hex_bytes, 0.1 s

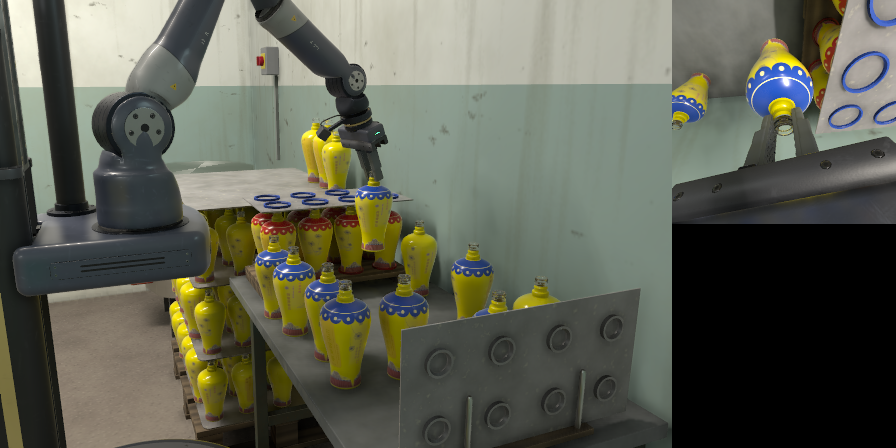R 85 200 1320, 29 93 21, -59 0 81, 20. Base. Camera 504, 0 23 97, 100 1 0

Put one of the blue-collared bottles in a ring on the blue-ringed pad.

78E80A6F5800800800FFB800800800
